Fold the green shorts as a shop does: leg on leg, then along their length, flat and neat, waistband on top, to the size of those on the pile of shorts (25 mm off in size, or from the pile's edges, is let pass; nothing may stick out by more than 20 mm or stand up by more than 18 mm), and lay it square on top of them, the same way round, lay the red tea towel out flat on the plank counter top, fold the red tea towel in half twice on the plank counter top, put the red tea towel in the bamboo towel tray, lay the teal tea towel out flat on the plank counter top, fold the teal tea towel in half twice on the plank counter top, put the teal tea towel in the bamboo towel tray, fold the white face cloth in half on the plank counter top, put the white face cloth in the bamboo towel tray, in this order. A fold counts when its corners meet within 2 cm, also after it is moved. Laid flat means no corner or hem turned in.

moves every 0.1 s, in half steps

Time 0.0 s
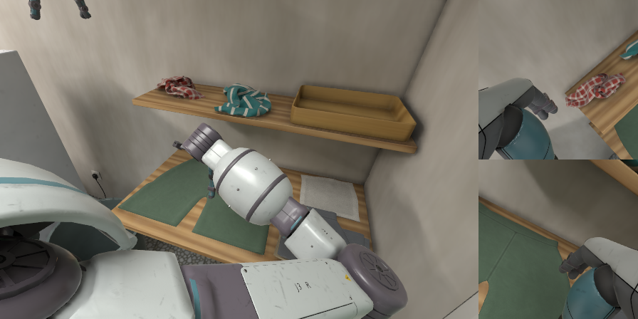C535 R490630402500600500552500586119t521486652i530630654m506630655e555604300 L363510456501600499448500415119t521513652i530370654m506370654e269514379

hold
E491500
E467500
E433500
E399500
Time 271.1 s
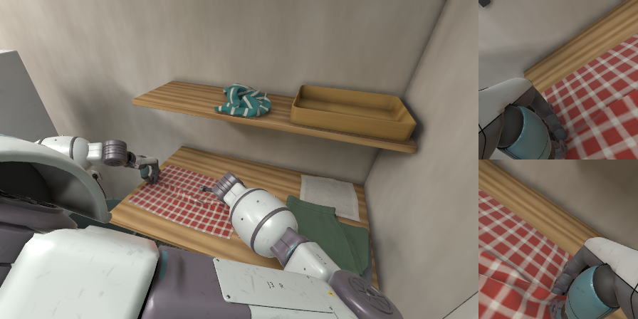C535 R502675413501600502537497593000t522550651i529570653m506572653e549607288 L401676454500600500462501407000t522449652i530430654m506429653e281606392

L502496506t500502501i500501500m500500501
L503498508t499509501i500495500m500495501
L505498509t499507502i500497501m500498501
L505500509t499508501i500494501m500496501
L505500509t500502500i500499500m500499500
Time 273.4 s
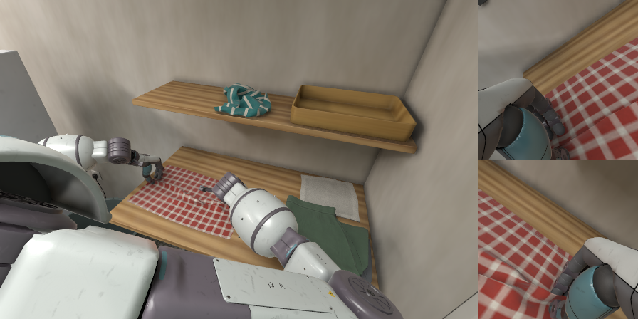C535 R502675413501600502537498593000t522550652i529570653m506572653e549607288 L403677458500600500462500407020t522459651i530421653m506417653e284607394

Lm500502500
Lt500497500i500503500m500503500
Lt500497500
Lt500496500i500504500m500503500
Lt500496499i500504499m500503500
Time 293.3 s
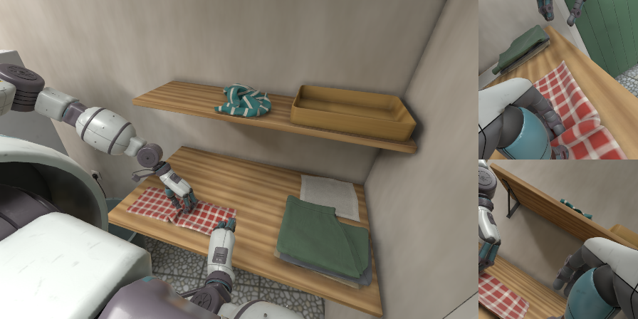C535 R493652359512571570511429570043t521526653i530590655m506590654e557572239 L445676413501600500405501533014t522457651i530423653m506421653e326559427

Li500505499
Lt500496499m500502500
Lm500502500
L498508501t501495499
Lm500502500
Li499505499
hold
Lt501494499
Li500505499m500502500
Li500506499
hold
Lt501493498i500507498m500502499
hold
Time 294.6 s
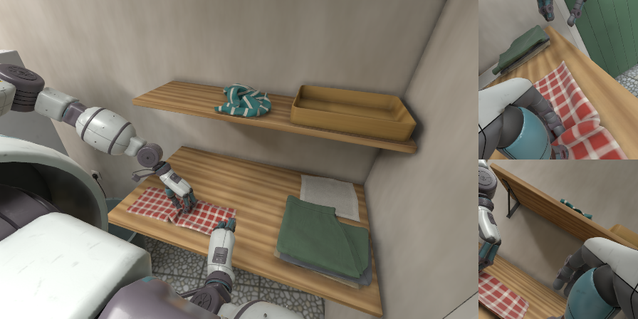C535 R493652359512571570511429570043t521526653i530590655m506590654e557572239 L445676413501600500406501533011t522456652i530424654m506425653e326559427

L498508501m500502500
L497500499500500500500
L496490499
L498474501499500498500
L501460502499500496500i500504499e480484498
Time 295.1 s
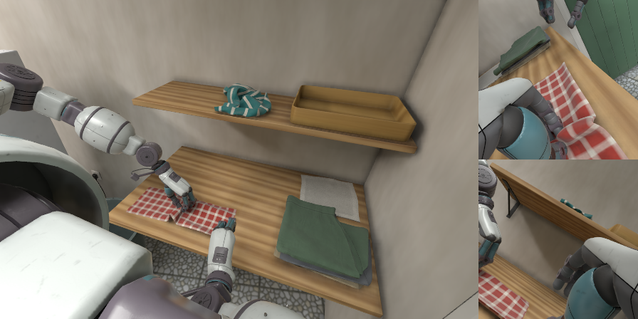C535 R493652359512571570511429570043t521526653i530590655m506590654e558572239 L444674413502600500406502533002t522451650i530429653m506427653e324558427

L498454501498500494500t500498500m500501500e475484496
L497448499497500492500e471484495
L498446501497500492500t500497500e466488493
L499450498495500493500i500503499m500501499e468494492
L503446501495500491500t500496499e468496492
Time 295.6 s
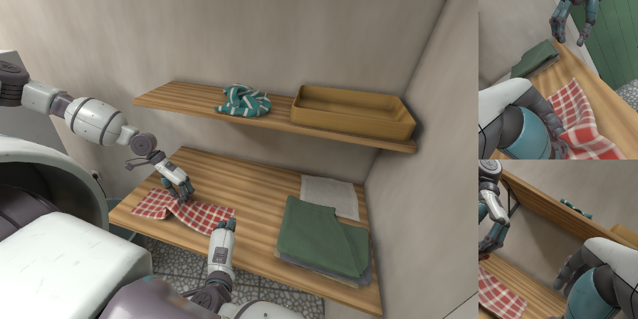C535 R493652359512570570511429570043t521526653i530590655m506590654e558572239 L444661413508600498406508533001t522450651i530430653m506428653e317554426

L506448500496500489500i500504499m500502500
L509450497496500489500
L513448495496500489500
L516448497496500489500
L517450494496500489500t500496499i499504499m500501500e488500496
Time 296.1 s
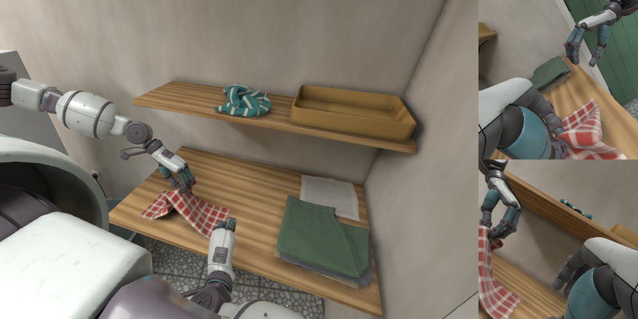C535 R493652359512571570511429570043t521526653i530590655m506590654e558572239 L448647412517598494407518532000t522450651i530430653m506430653e310555424

L518450496494500489500e490498497
L518450496497500491500i500505499
L517454494497500491500t501495499
L519450493497500491500m500501500
L519454493495500491500t501494498i499505498
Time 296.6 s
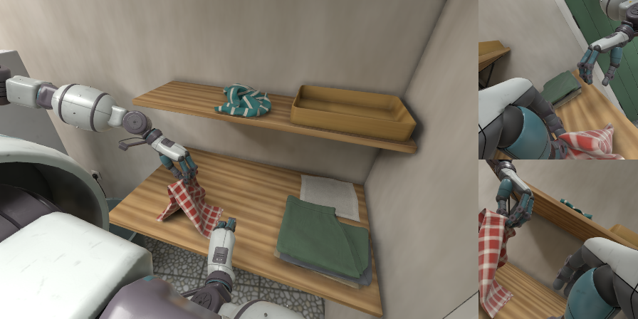C535 R493653359511571570512429570043t521526653i530590655m506590654e558572239 L453634411526596491409527531000t522450652i530430654m506431653e308554423

L523452492497500491500i499506498
L525454491497500491500m500501499e504496501
L525454491497500492500e507490502
L523458492497500492500m500501500e507496502
L520466491498502494500e508498504
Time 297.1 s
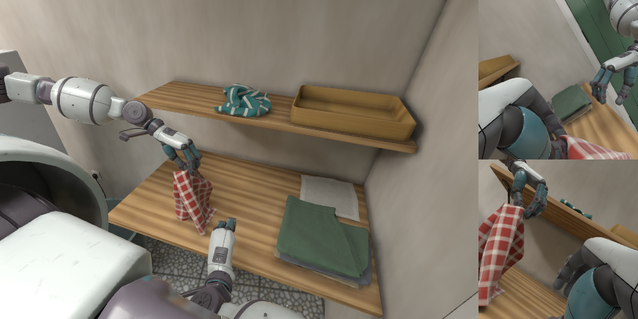C535 R493652359512571570512429570043t521526653i530590655m506590654e557572239 L459622409533594489411534531000t522450651i529430654m506432653e309553424

L517474494498500494500e505498502
L514478497e503498501
L506490498499500498500e500500500
Le500502500
hold
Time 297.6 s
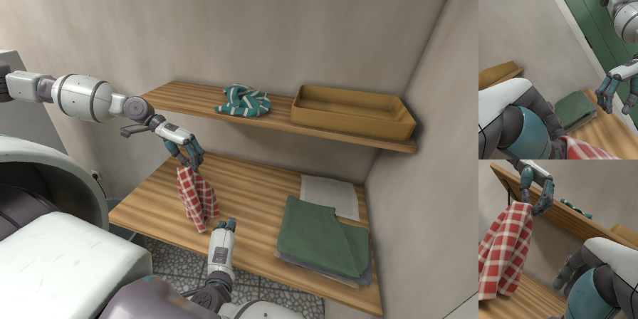C535 R493653359512571570512429570043t521526653i530590655m506590654e557572239 L462617408535593488412537531000t522450651i529430654m506432653e310552424

hold
hold
hold
hold
hold
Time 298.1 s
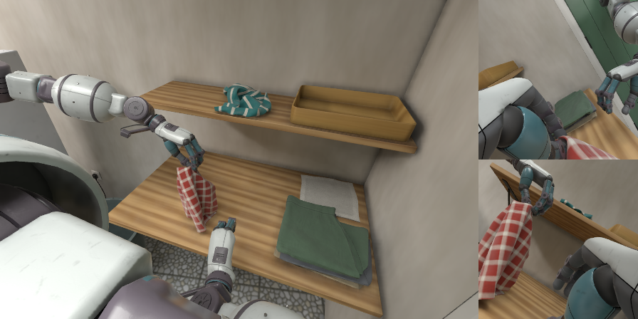C535 R493653359512571570512429570043t521526653i530590655m506590654e557572239 L462617408535593488412537531000t522450651i529430654m506432653e310553424

hold
hold
hold
hold
hold
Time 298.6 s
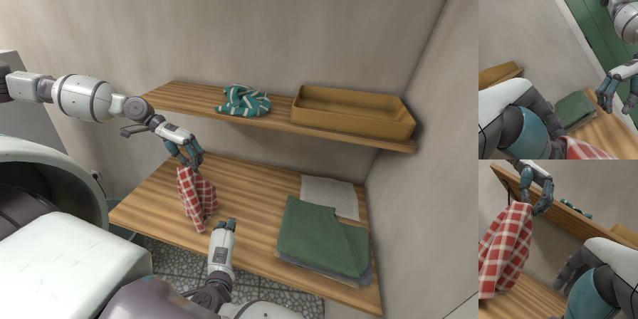C535 R493653359512571570512429570043t521526653i530590655m506590654e557572239 L462617408535593488412537531000t522450651i529430654m506432653e310553424

hold
hold
hold
hold
hold
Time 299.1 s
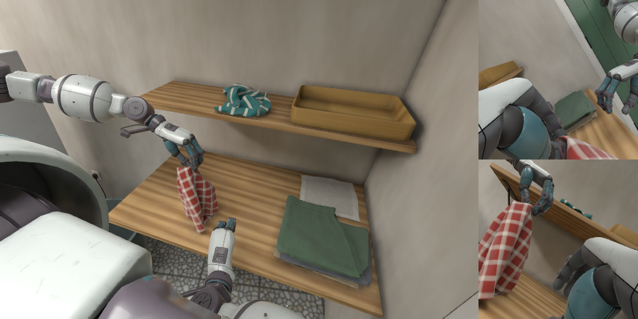C535 R493653359512571570511429570043t521526653i530590655m506590654e557572239 L462617408535593488412537531000t522450651i529430654m506432653e310553424

hold
hold
hold
hold
hold
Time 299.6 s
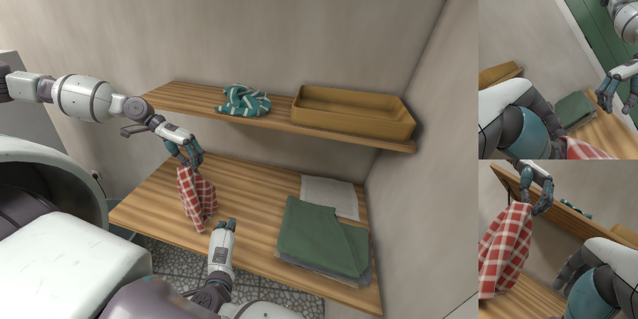C535 R493653359512571570512429570043t521526653i530590655m506590654e557572239 L462617408535593488412537531000t522450651i529430654m506432653e310553424

hold
hold
hold
hold
L510500499
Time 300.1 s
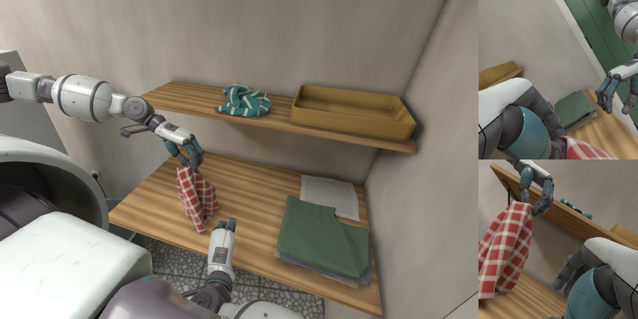C535 R493653359512571570512429570043t521526653i530590655m506590654e557572239 L462617408535593488412537531000t522450651i529430654m506432653e310553424

L520500497
L530502496
L536504494e536492511
L536506494e537494510
L530506496e532498508
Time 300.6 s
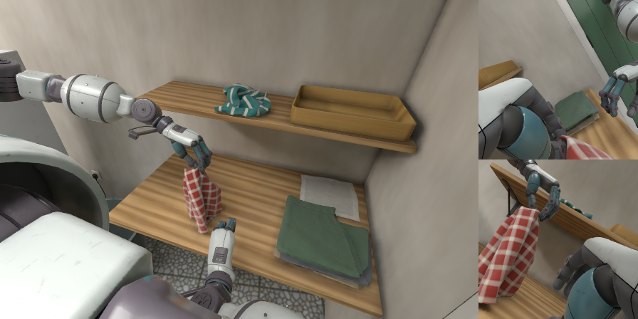C535 R493653359512571570512429570043t521526653i530590655m506590654e558572239 L469618406535593488412537531000t522450651i529430654m506432653e318552426

L518508498499500498500e516506503
L504512499499500496500
L491518503498500494500
L479524507498500494500
L472530510498500494500
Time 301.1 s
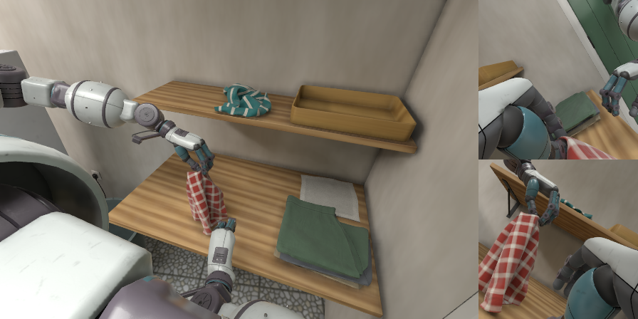C535 R493653359511571570512429570043t521526653i530590655m506590654e557572239 L470622407538592486413540530000t522450651i529430654m506432653e317558426

L470530510497500492500
L470532511497500492500
L470528510497498492500
L472524510499500492500
L472524510497500492500e465546478
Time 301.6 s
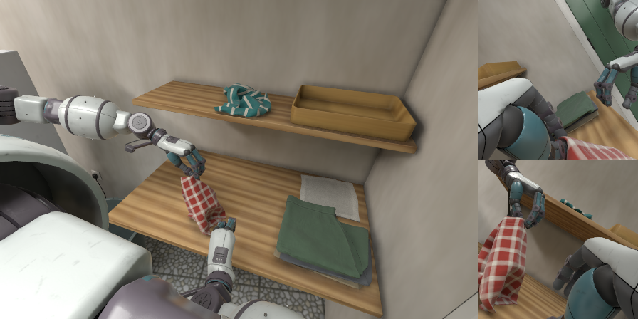C535 R493652359511571570511429570043t521526653i530590655m506590654e558572239 L462629409544589485416546529000t522450651i529430654m506432653e307572420

L472526510497500492500e467546478
L472524510497500491500e466546474
L472524510497500491500e467548471
L470522511497500492500
L469524509497500492500
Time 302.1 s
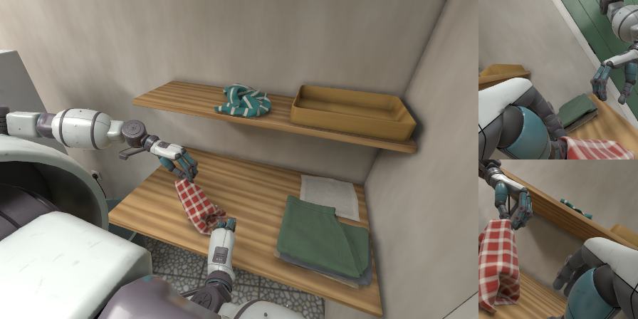C535 R493652359511571570511429570043t521526653i530590655m506590654e557572239 L455635412550585483420553528000t522450651i529430654m506432653e298584414

L471522508497500491500
L469524509497500491500
L470524511497500492500
L470522511497500492500
L472522510497500492500
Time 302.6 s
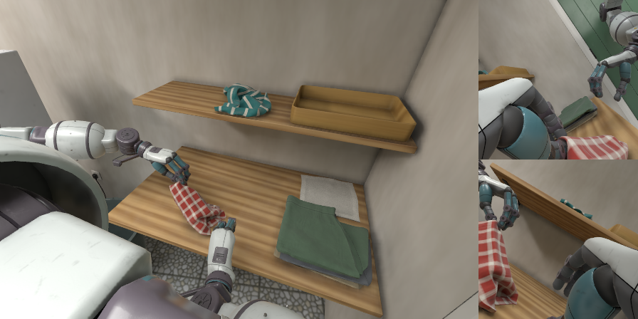C535 R493652359511571570511429570043t521526653i530590655m506590654e557572239 L448641414557580481424560526000t522450651i529430654m506432653e291594406

L471524508497500492500
L471522508497500491500e481526475
L470522511497500491500e481526475
L470522511497500491500e484536467
L470524511497500492500e487546462
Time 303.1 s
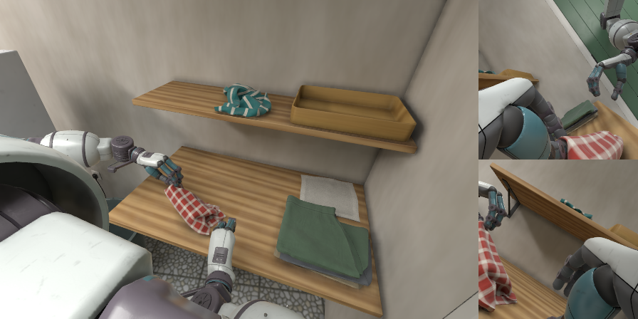C535 R493653359511571570512429570043t521526653i530590655m506590654e558572239 L440646417563575478429566525000t522450651i529430654m506432653e286603398

L469524509497500492500e488542464
L470524506495500491500e490540465
L472520510497500491500e491540463
L474520509497500492500e496540463
L477520508498500494500e496534470
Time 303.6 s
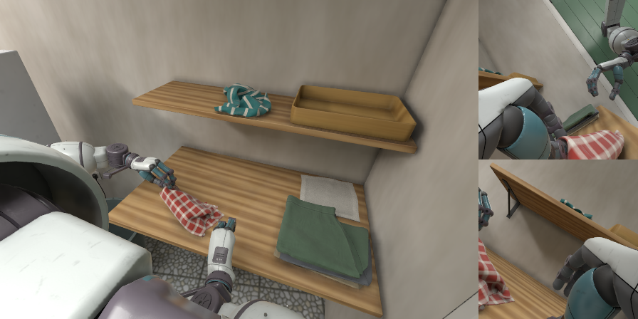C535 R493653359511571570512429570043t521526653i530590655m506590654e558572239 L433652419568569476435572523000t522450651i529430654m506432653e283613388

L483514506498500494500e498526477
L488510502e500520483
L492504503
hold
L500502500
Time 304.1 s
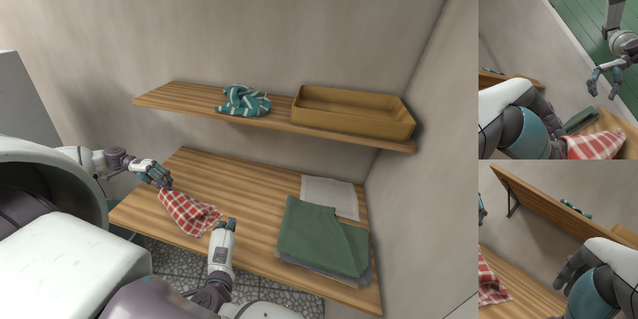C535 R493652359512571570512429570043t521526653i530590655m506590654e558572239 L430654420570567476437574522000t522450651i529430654m506432653e283617385

hold
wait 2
L496504499499500498500
L492506501
L486510503499500498500
L483512506499500496500e498518482
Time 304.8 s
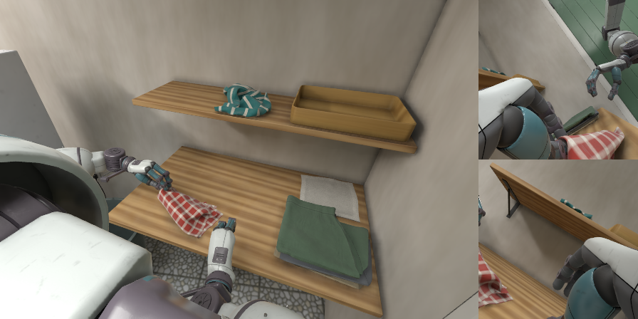C535 R493653359511571570512429570043t521526653i530590655m506590654e557572239 L428655420571566476437575522000t522450651i529430654m506432653e282618384

L479516505498500494500e500526475
L478520503e500526475
L476518504499500496500e497516480
L476518504498500494500
L476518504498500494500e501520478
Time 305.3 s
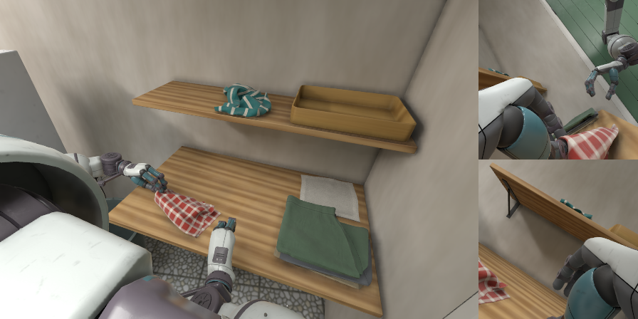C535 R493652359512571570511429570043t521526653i530590655m506590654e558572239 L423659421573563475440577521000t522450651i529430654m506432653e282623378

L477518506499500496500e505526473
L476520504499500496500
L474516505498500494500
L476518504
L477516506499500496500e502516482
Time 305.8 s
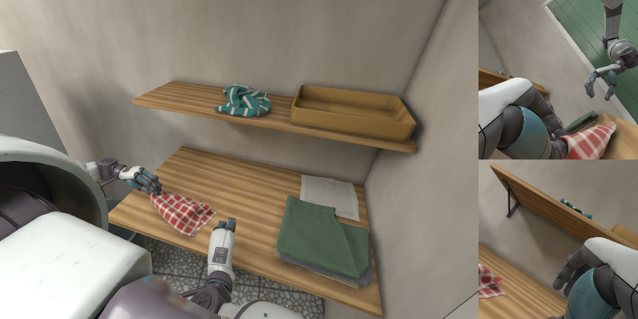C535 R493653359511571570512429570043t521526653i530590655m506590654e557572239 L417663422576559474444581519000t522450651i529430654m506432653e282628372

L474518505e505522477
L475518502e502518480
L474516505
L474516505499500498500
L474516505
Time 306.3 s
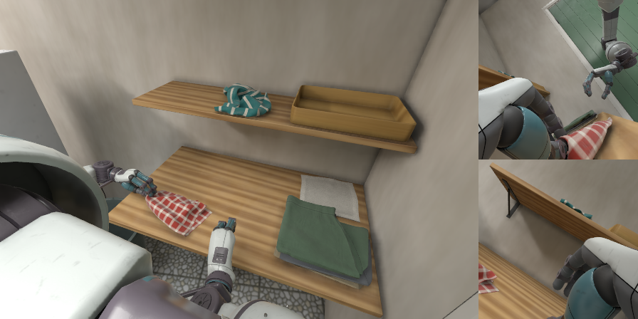C535 R493652359512571570511429570043t521526653i530590655m506590654e558572239 L410668423577557474446582519000t522450651i529430654m506432653e282631368

L474516505497502499500
L475514507
L474514505499500498500
L474512505
L472512505
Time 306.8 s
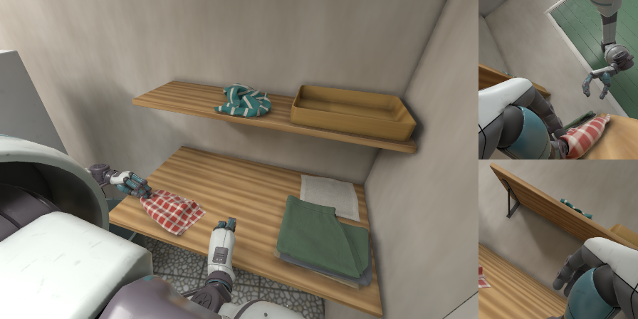C535 R493653359511571570512429570043t521526653i530590655m506590654e558572239 L403672425578556473447583518000t522450651i529430654m506432653e281632366

L474510505e500508489
L478510503e503512484
L484506501
L488502502
hold
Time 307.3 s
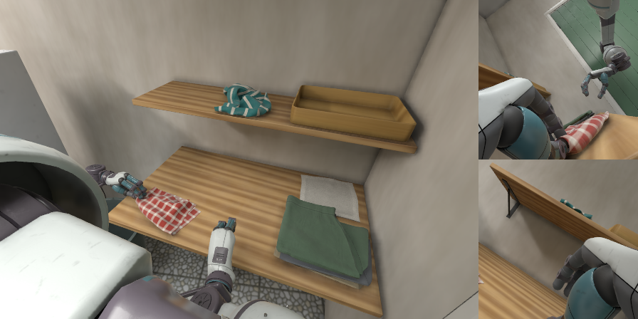C535 R493653359511571570512429570043t521526653i530590655m506590654e557572239 L398674426578556473447583518000t522450651i529430654m506432653e280633364

L498502501
hold
hold
R500498500502498499500 L504492501
R498496501504498501500t500499500m500501500 L510484499
